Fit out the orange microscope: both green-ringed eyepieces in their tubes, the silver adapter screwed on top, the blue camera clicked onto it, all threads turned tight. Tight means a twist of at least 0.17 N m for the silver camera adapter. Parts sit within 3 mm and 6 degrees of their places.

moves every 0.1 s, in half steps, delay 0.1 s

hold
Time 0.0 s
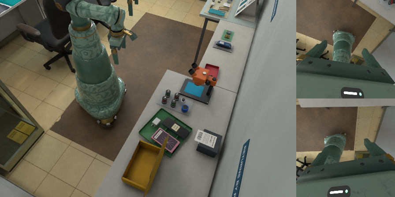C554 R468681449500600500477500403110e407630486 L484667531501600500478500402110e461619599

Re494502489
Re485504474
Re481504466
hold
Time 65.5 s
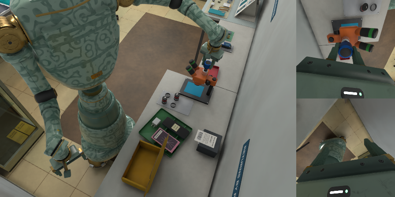C554 R417741329500600500421500438110e387692394 L588711460500600500426500567039e539642512

L500518500
L500516500
L500516500
L500514500
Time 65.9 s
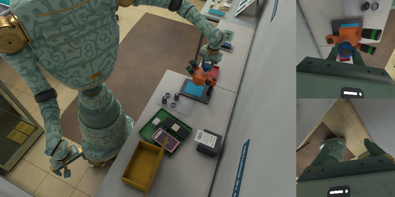C554 R417741329500600500421500438110e387692394 L588715461500600500426500567039e538645511

L500516500
L500524500
L500528500
L500530500
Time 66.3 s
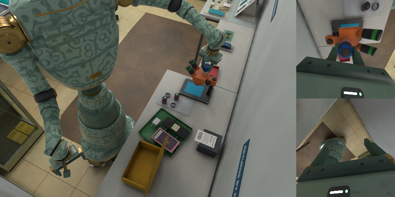C554 R417741329500600500421500438110e387692394 L588716461500600500426501567039e538645511

hold
hold
L500512500
L500498500
L500496500
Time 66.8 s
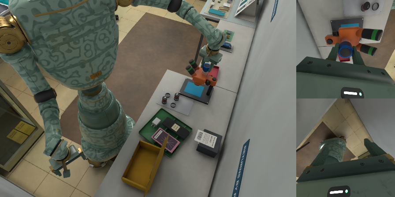C554 R417741329500600500421500438110e387692394 L588715461500600500426501567039e538645511

hold
hold
hold
L500496500500500500511
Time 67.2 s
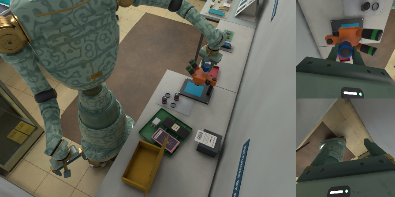C554 R417741329500600500421500438110e387692394 L588715461500600500426500567039e538645511

hold
hold
hold
hold
hold
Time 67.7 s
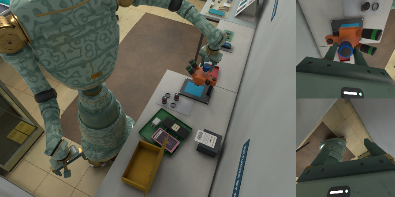C554 R417741329500600500421500438110e387692394 L588715461500600500426500567050e538644511

L498478501
L498454501500500500520
L489434506
L479428512
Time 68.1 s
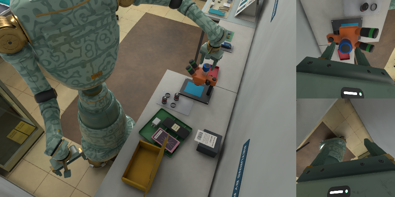C554 R417741329500600500421500438110e387692394 L588709461501600500426501567070e539641513

L459442522
L441462526
L440474524
L455478518
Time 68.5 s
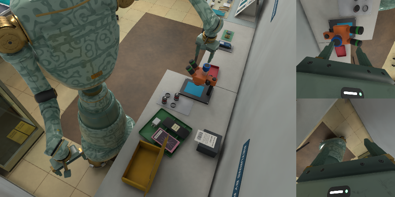C554 R417741329500600500421500438110e387692394 L579698465501600500426501567070e540620520

L477486510
L492494506
hold
hold
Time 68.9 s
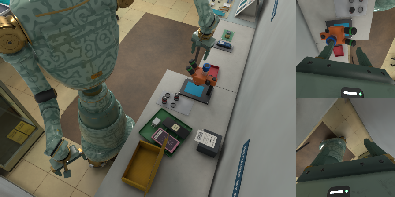C554 R417741329500600500421500438110e387692394 L575696467501600500426501567070e540602518

hold
hold
hold
hold
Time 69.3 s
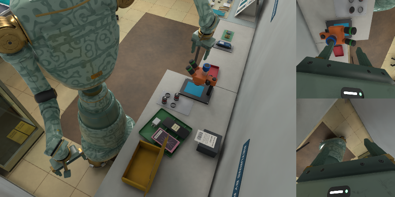C554 R417741329500600500421500438110e387692394 L575696467500600500426501567070e540602518

hold
hold
hold
hold
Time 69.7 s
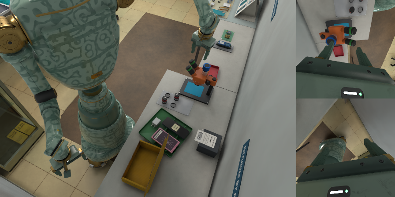C554 R417741329500600500421500438110e387692394 L575696467500600500426501567070e540602518

hold
hold
hold
hold
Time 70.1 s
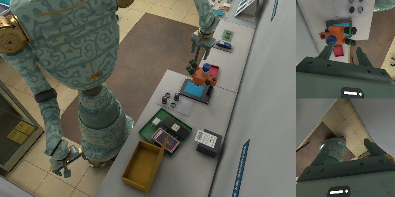C554 R417741329500600500421500438110e387692394 L575696467500600500426501567070e540602518

done
